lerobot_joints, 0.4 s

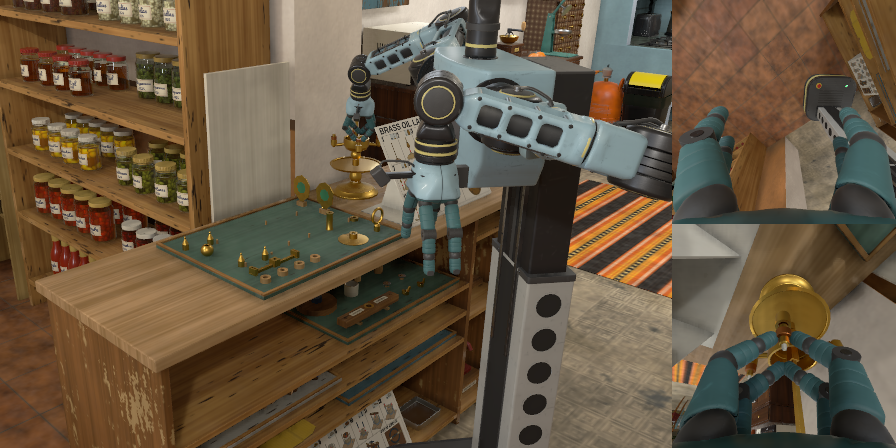R joints 60 128 -91 100 82 -58 -3, 147 -715 207, -8 -34 -94, 96 -29 3, 11, tips 19 -13 130, 19 14 130, -19 5 128, -19 -5 128. L joints 93 116 -74 133 -78 105 -72, 263 428 336, 0 0 -100, 0 -100 0, 112, tips 19 66 131, 19 -66 131, -19 -66 131, -19 66 131. Torso joints 783. Base. Camera 552 1350 751, -15 -92 -37, -99 16 1
{"right_j1.pos": 60.3, "right_j2.pos": 127.7, "right_j3.pos": -90.7, "right_j4.pos": 99.6, "right_j5.pos": 82.2, "right_j6.pos": -58.5, "right_j7.pos": -3.5, "right_grip.pos": 10, "right_thumb_x.pos": 18.7, "right_thumb_y.pos": -13.4, "right_thumb_z.pos": 129.9, "right_index_x.pos": 18.6, "right_index_y.pos": 13.5, "right_index_z.pos": 130.2, "right_middle_x.pos": -18.6, "right_middle_y.pos": 4.7, "right_middle_z.pos": 128.0, "right_ring_x.pos": -18.6, "right_ring_y.pos": -4.7, "right_ring_z.pos": 127.9, "left_j1.pos": 93.0, "left_j2.pos": 115.6, "left_j3.pos": -74.1, "left_j4.pos": 132.7, "left_j5.pos": -78.0, "left_j6.pos": 104.6, "left_j7.pos": -71.5, "left_grip.pos": 100, "left_thumb_x.pos": 18.6, "left_thumb_y.pos": 66.1, "left_thumb_z.pos": 131.0, "left_index_x.pos": 18.6, "left_index_y.pos": -66.1, "left_index_z.pos": 131.0, "left_middle_x.pos": -18.6, "left_middle_y.pos": -66.1, "left_middle_z.pos": 131.0, "left_ring_x.pos": -18.6, "left_ring_y.pos": 66.1, "left_ring_z.pos": 131.0, "t1.pos": 782.8, "forward.pos": 0.0, "left.pos": 0.0, "turn_left.pos": 0.0}

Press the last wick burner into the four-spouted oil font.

{"right_j1.pos": 60.2, "right_j2.pos": 126.5, "right_j3.pos": -92.6, "right_j4.pos": 99.0, "right_j5.pos": 81.4, "right_j6.pos": -56.6, "right_j7.pos": -2.5, "right_grip.pos": 0, "right_thumb_x.pos": 18.5, "right_thumb_y.pos": 12.6, "right_thumb_z.pos": 116.1, "right_index_x.pos": 17.6, "right_index_y.pos": -27.3, "right_index_z.pos": 98.3, "right_middle_x.pos": -18.6, "right_middle_y.pos": -26.4, "right_middle_z.pos": 102.7, "right_ring_x.pos": -18.6, "right_ring_y.pos": 26.4, "right_ring_z.pos": 102.6, "left_j1.pos": 93.0, "left_j2.pos": 115.6, "left_j3.pos": -74.1, "left_j4.pos": 132.7, "left_j5.pos": -78.0, "left_j6.pos": 104.6, "left_j7.pos": -71.5, "left_grip.pos": 100, "left_thumb_x.pos": 18.6, "left_thumb_y.pos": 66.1, "left_thumb_z.pos": 131.0, "left_index_x.pos": 18.6, "left_index_y.pos": -66.1, "left_index_z.pos": 131.0, "left_middle_x.pos": -18.6, "left_middle_y.pos": -66.1, "left_middle_z.pos": 131.0, "left_ring_x.pos": -18.6, "left_ring_y.pos": 66.2, "left_ring_z.pos": 131.0, "t1.pos": 782.8, "forward.pos": 0.0, "left.pos": 0.0, "turn_left.pos": 0.0}
